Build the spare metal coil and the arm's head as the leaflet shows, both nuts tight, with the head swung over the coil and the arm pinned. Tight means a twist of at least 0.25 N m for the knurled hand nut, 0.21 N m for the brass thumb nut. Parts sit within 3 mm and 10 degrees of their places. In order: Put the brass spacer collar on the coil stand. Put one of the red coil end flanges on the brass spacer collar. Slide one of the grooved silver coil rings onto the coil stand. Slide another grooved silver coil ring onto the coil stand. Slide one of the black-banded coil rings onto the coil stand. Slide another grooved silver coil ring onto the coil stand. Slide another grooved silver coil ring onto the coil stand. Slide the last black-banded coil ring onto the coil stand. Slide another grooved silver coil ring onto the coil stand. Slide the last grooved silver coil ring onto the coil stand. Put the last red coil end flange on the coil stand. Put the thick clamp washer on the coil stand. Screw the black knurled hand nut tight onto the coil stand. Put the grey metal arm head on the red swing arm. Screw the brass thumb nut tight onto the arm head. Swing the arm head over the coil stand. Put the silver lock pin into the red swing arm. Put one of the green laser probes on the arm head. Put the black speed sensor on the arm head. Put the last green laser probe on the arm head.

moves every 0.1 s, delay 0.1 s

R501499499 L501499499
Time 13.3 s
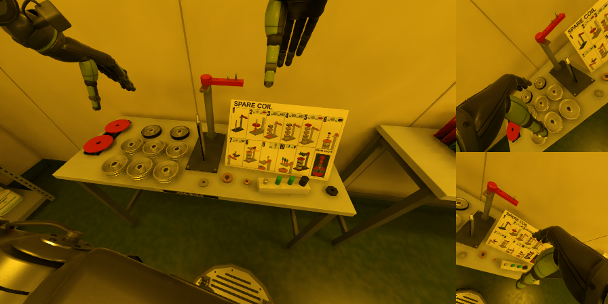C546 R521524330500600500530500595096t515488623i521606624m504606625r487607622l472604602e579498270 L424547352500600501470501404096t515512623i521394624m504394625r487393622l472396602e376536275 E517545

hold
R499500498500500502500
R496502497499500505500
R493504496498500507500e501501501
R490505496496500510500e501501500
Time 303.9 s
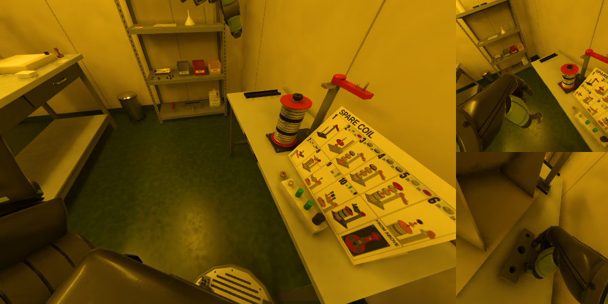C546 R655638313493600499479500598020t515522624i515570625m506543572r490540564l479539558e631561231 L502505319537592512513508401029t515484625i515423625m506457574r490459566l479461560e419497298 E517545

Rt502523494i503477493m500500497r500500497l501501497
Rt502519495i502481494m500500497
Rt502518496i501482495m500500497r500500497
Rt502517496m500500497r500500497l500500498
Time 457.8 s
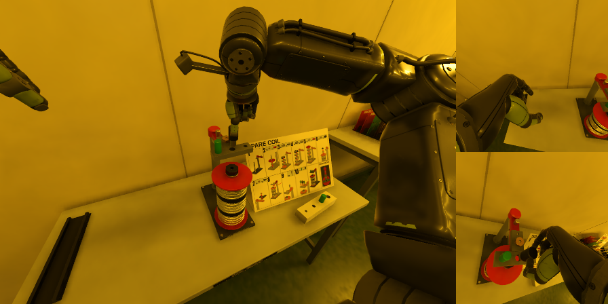C534 R505547346500600500511500599013t517527607i518565608m506545563r489542556l478541551e577515315 L443510297520592533575508434029t515484625i515423625m506457574r490459566l479461560e395501227 E477534

Rt499506497
R499502498
R499504498
R499505498
R500504499
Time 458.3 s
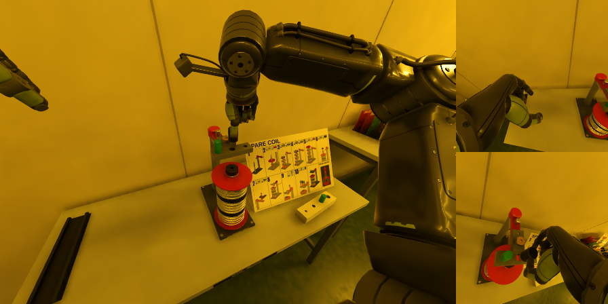C534 R504548346500600500511500599013t517528607i518565608m506545563r489542556l478541551e577515315 L443510297520592533575508434029t515484625i515423625m506457574r490459566l479461560e395501227 E477534

R500504499
R500504499
R500505499
R500505499
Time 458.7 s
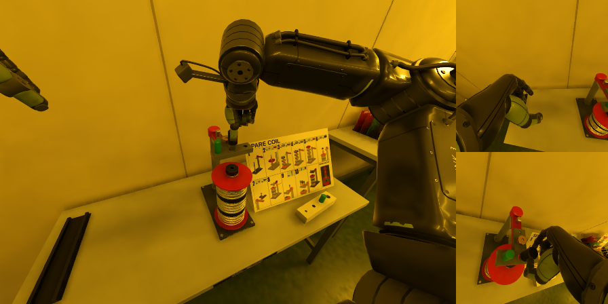C534 R504550346500600500511500599013t517528606i518565608m506545563r489542556l478541551e577516316 L443510297520592533575508434029t515484625i515423625m506457574r490459566l479461560e395501227 E477534

R500504499
R500504498
R500505498
R501505499
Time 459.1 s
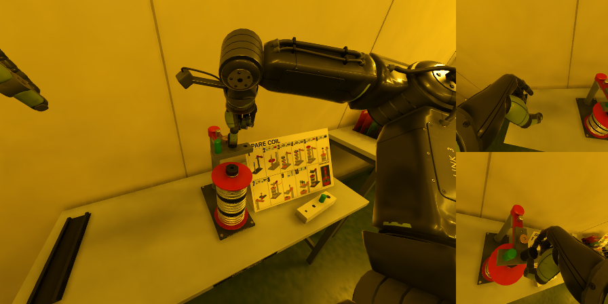C534 R504553345500600500511500599013t517528606i518565608m506545563r489542556l478541551e578517316 L443510297520592533575508434029t515484625i515423625m506457574r490459566l479461560e395501227 E477534

R501504499
R500504498
R500503498
hold
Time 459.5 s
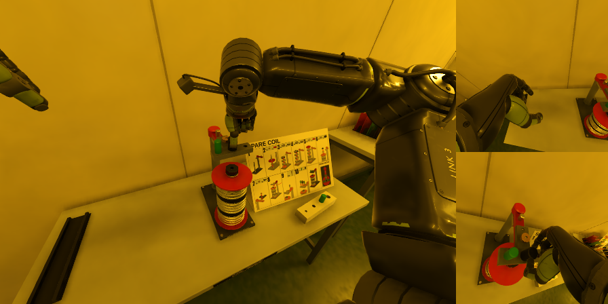C534 R504555345500600501511499599013t517528606i518565607m506545563r489542556l478541551e578518317 L443510297520592533575508434029t515484625i515423625m506457574r490459566l479461560e395501227 E477534

R501501499
hold
R500499499
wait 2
R501499499
hold
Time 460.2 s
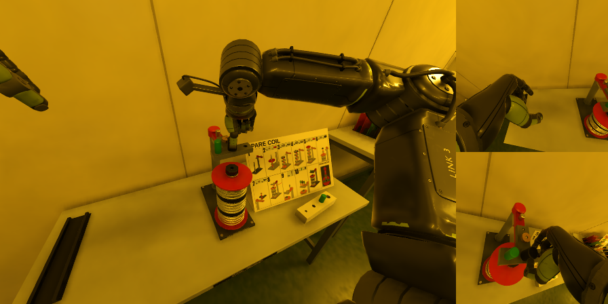C534 R504555346500600500511500599013t516528606i518565607m506545563r489542556l478541551e578518317 L443510297520592533575508434029t515484625i515423625m506457574r490459566l479461560e395501227 E477534

hold
Rt500505498i501493498
Rt500502499i500497499
Rt500499500i500501500
Rt500497501i500503500
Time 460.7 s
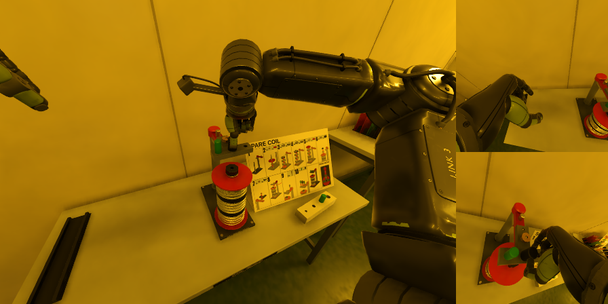C534 R504555346500600500511500599013t517528606i517566608m506545563r489542556l478541551e578518317 L443510297520592533575508434029t515484625i515423625m506457574r490459566l479461560e395501227 E477534

Rt499495500i500504500
Rt499493501i499506500m500499504r500499502l500499502
Rt500496500m500498507r500498506l501498505
Ri499502500m500498507
